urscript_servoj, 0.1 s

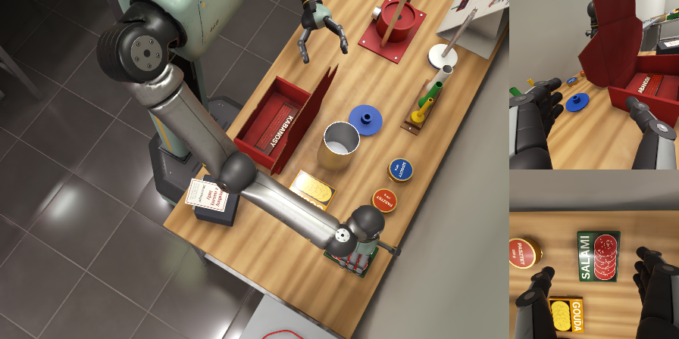R joints 40 6 -3 55 -67 -80 152, 670 -199 857, 16 4 -99, 8 -100 -2, 124, tips 0 -72 145, 23 70 146, 0 70 146, -23 70 146. L joints -56 39 10 115 -24 33 84, 304 241 913, 69 -71 -16, -71 -61 -35, 97, tips 0 58 145, 23 -56 147, 0 -56 147, -23 -57 147. Torso joints 826. Base. Camera 534 -550 2142, -16 28 -95, 85 53 1
servoj([0.7048, 0.1059, -0.0483, 0.9598, -1.1742, -1.4039, 2.6469]) # right
rq_move(4) # right
set_thumb([0.000, -0.072, 0.145]) # right
set_index([0.023, 0.070, 0.146]) # right
set_middle([0.000, 0.070, 0.146]) # right
set_ring([-0.023, 0.070, 0.146]) # right
servoj([-0.9804, 0.6819, 0.1780, 2.0033, -0.4147, 0.5792, 1.4601]) # left
rq_move(59) # left
set_thumb([0.000, 0.058, 0.145]) # left
set_index([0.023, -0.056, 0.147]) # left
set_middle([0.000, -0.056, 0.147]) # left
set_ring([-0.023, -0.057, 0.147]) # left
set_torso([0.826])
set_base([0.000, 0.000, 0.0000])

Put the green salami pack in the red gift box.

servoj([0.8193, 0.0679, -0.0216, 0.7307, -1.0885, -1.4887, 2.5963]) # right
servoj([-0.9719, 0.6689, 0.1892, 1.9842, -0.4105, 0.6054, 1.4821]) # left
rq_move(58) # left
set_thumb([0.000, 0.059, 0.145]) # left
set_index([0.023, -0.057, 0.147]) # left
set_middle([0.000, -0.057, 0.147]) # left
set_base([0.000, 0.000, 0.0002])
